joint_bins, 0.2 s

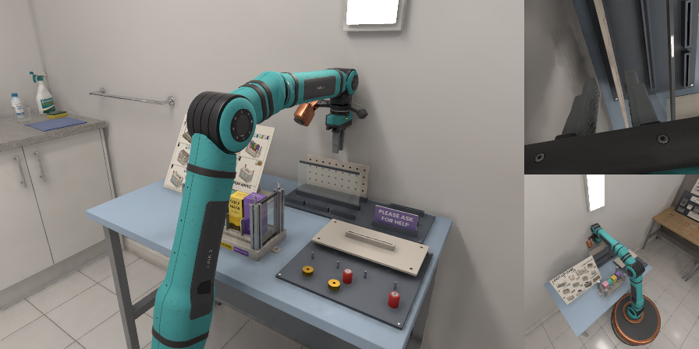R joints 15 14 78 0 88 -94, 775 -196 1006, 0 0 -100, -98 19 0, 28. Base. Camera -402 -427 1377, 85 37 -37, 40 -92 -1

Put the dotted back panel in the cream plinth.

128 128 129 128 127 128 64 128 128 128
